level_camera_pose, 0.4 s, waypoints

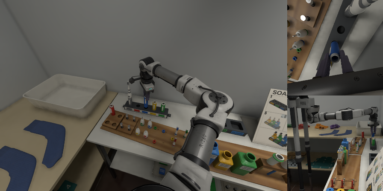R 17 500 570, 1 100 1, -35 -1 94, 25. Base. Camera 1427, 0 65 76, 100 0 0
R504625393501600501465499594025 B500500500

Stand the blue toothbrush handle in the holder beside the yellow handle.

R505632393500600501465499594000
